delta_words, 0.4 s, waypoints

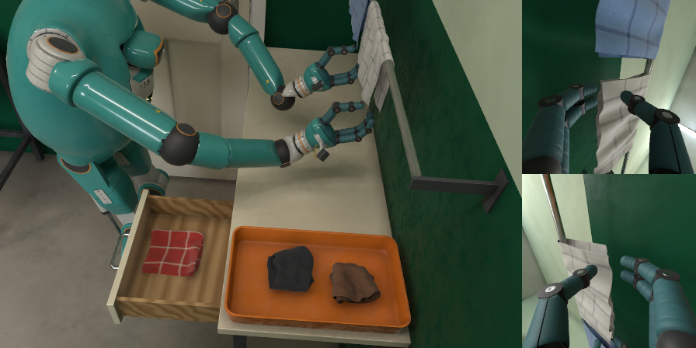R 270 657 830, 77 -64 -5, 64 77 -2, 32, tips 0 -25 145, 12 24 146, -12 24 146. L 277 639 1046, 76 -64 -4, -64 -77 5, 32, tips 0 25 146, 12 -24 146, -12 -24 147. Base. Camera 1760, 3 72 69, 100 -4 0

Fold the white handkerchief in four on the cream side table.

R up 20 close 1t500500500i500500500m500500500 L left 1 up 17 close 1t500499500i500501500m500500500 B500500500
